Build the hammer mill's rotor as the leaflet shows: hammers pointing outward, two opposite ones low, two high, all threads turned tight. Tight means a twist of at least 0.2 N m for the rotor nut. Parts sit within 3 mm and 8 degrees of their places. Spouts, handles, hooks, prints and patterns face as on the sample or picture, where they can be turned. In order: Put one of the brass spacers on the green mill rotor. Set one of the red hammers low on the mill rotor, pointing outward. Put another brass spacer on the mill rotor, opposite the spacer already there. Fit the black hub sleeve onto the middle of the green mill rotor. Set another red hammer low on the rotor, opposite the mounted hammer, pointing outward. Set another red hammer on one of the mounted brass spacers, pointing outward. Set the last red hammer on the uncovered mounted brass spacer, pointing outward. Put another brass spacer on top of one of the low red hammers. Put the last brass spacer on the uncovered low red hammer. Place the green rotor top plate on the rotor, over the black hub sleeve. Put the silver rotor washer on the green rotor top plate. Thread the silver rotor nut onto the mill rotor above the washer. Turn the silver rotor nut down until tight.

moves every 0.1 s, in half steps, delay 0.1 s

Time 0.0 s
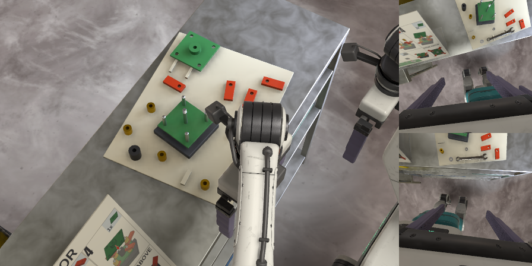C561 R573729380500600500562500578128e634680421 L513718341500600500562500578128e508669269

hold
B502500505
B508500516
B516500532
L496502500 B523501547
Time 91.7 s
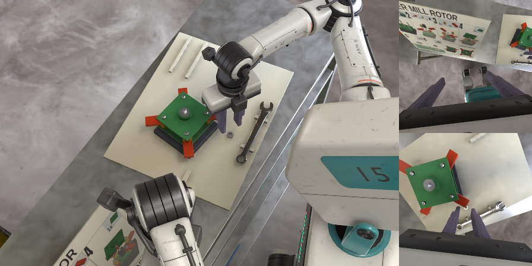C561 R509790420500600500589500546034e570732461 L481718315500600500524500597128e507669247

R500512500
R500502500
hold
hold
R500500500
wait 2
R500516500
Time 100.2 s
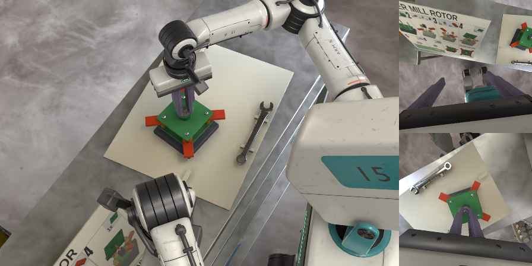C561 R481775424500600500404500472015e547724455 L481718315500600500524500597128e507669247

R500500500500616500500e504490500
R500500500500616500500
R500500500500608500500
R500500500500566500500
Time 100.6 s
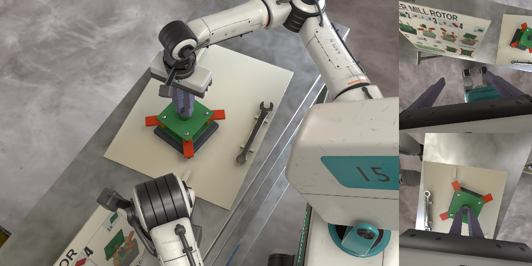C561 R481775424500600500417500555015e547723455 L481718315500600500524500597128e507669247

R500500500500522500500
R500500500500504500500
hold
hold
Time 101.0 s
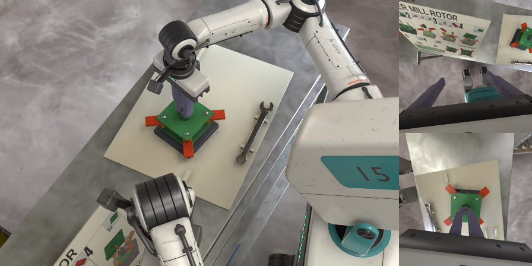C561 R481775424500600500429500570015e547723455 L481718315500600500524500597128e507669247

R500500500500500500510
hold
hold
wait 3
R500500500500492500500
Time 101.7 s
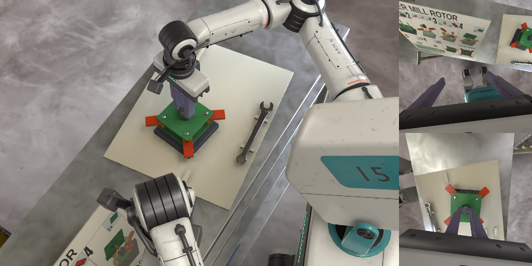C561 R481775424500600500429500570025e547723455 L481718315500600500524500597128e507669247

R500500500500452500500
R500500500500408500500
R500500500500388500500
R500500500500386500500
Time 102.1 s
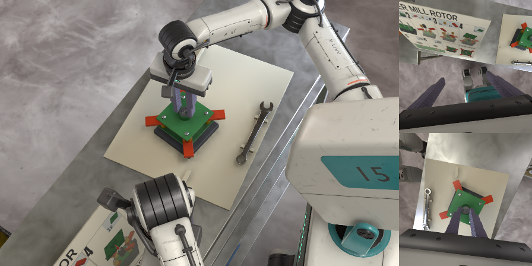C561 R481775424500600500405500531025e547723455 L481718315500600500524500597128e507669247

R500500500500386500500e500500500
R500500500500384502500
R500500500500384502500
R500500500500386500500
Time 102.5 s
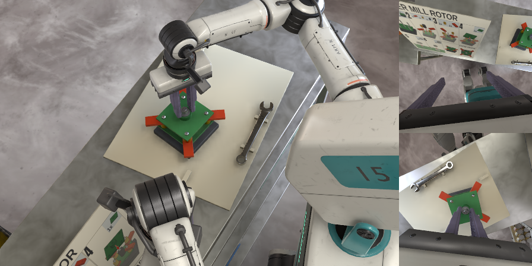C561 R481775424500600500415500447025e547724456 L481718315500600500524500597128e507669247

R498500500500386500500
R500500500500384500500e500500500
R500500500502384500500
R500500500500386500500
